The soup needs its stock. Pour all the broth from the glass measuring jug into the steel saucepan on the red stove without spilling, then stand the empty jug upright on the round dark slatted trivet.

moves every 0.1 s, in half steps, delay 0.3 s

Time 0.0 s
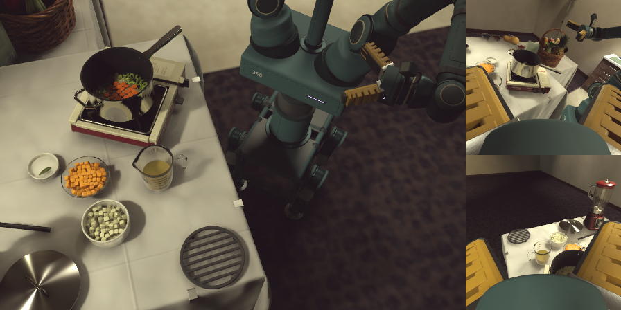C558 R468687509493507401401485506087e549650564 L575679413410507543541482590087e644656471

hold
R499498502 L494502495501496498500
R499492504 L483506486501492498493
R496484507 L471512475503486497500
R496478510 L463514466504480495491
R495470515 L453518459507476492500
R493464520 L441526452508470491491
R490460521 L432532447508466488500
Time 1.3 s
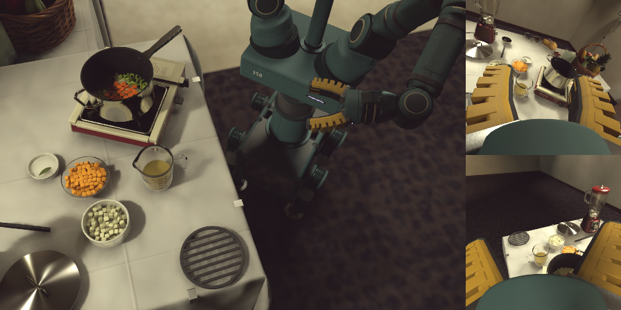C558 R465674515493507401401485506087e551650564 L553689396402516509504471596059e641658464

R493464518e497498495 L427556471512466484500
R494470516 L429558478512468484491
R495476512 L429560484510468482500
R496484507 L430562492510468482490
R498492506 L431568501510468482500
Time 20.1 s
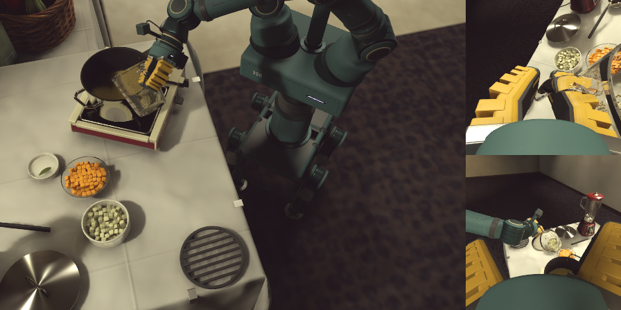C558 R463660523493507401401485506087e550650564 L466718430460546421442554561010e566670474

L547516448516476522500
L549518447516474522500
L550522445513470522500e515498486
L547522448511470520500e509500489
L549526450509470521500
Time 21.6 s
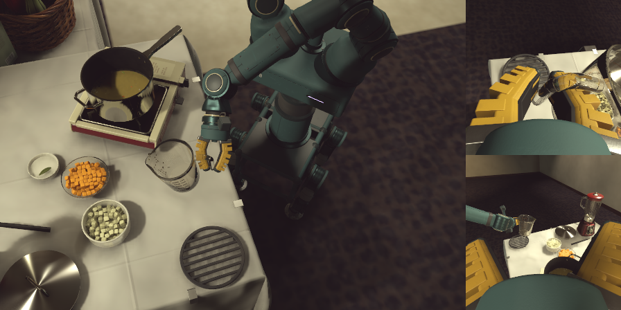C558 R463660523493507401401485506087e550650564 L505740387495555417401489499005e575672457

L537556463495474512500
L519530482
hold
L499494504
hold
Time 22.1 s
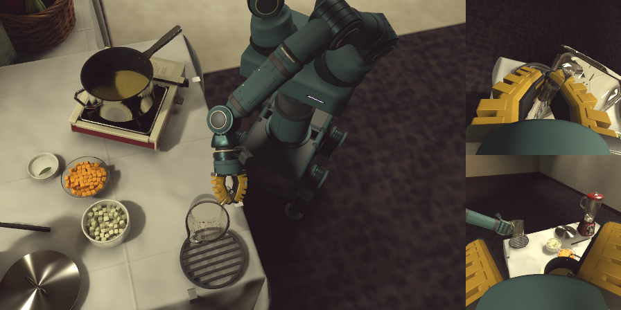C558 R463660523493507401401485506087e550650564 L517757374512554417408476470000e570682450

hold
L500500500500500500500
hold
hold
hold
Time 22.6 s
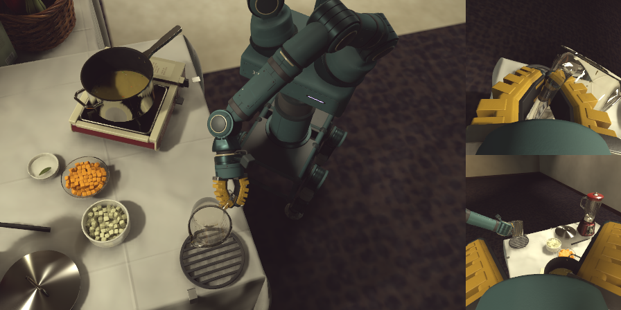C558 R463660523493507401401485506087e550650564 L517757373513554417408475470000e570682450

hold
hold
hold
hold
hold
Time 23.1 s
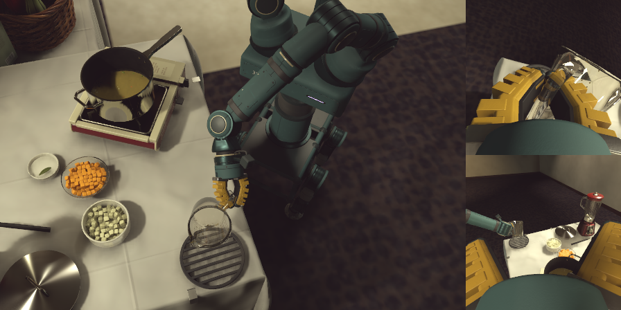C558 R463660523493507401401485506087e550650564 L517758373513554417408476470000e570682450

hold
hold
hold
hold
hold
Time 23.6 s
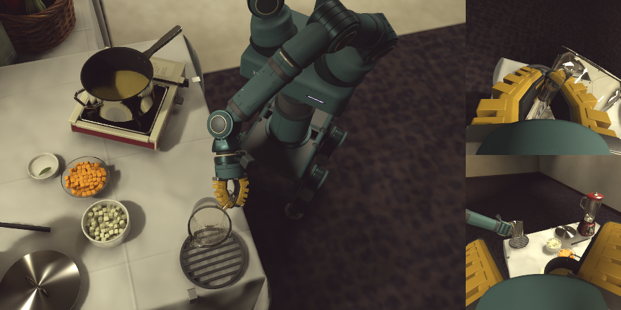C558 R463660523493507401401485506087e550650564 L517758373513554417408476470000e570682450

hold
hold
hold
hold
hold
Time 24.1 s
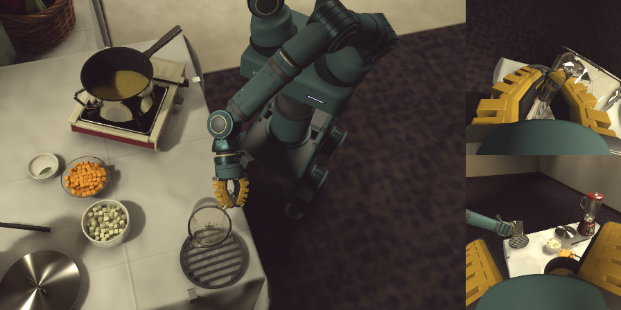C558 R463660523493507401401485506087e550650564 L517758373513554417408476470000e570682450

hold
hold
hold
hold
hold
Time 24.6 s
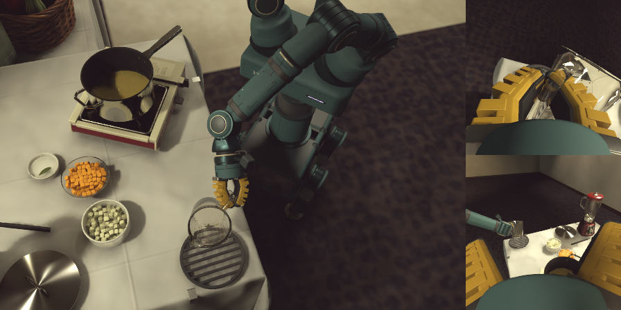C558 R463660523493507401401485506087e550650564 L517758373513554417408476470000e570682450

hold
hold
hold
hold
hold
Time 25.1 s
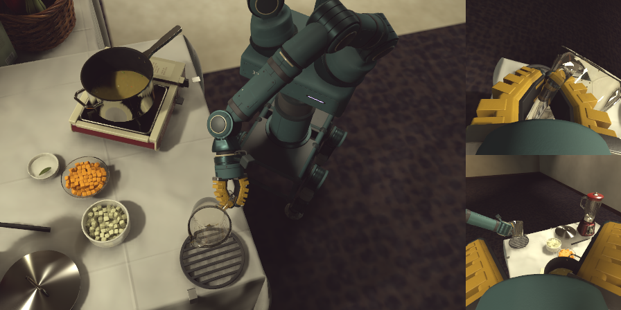C558 R463660523493507401401485506087e550650564 L517758373513554417408476470000e570682450

hold
hold
hold
hold
hold
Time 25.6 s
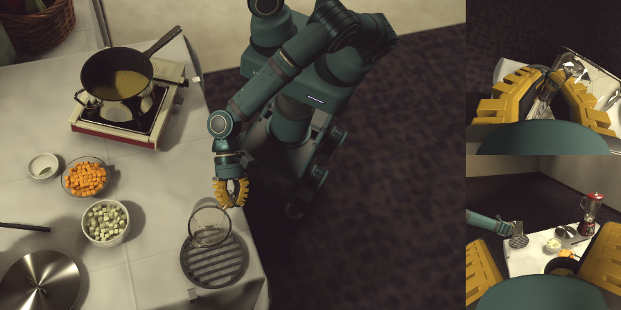C558 R463660523493507401401485506087e550650564 L517758373513554417408476470000e570682450

hold
hold
hold
hold
hold
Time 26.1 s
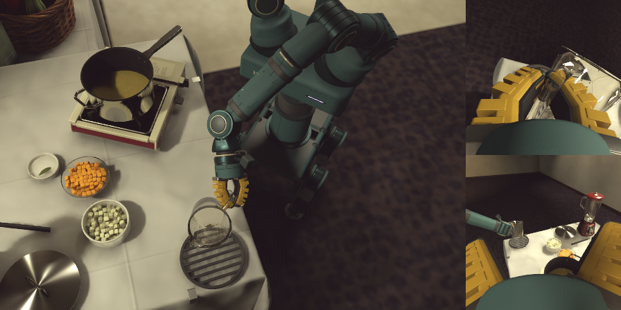C558 R463660523493507401401485506087e550650564 L517758373513554417408476470000e570682450

hold
hold
hold
hold
hold
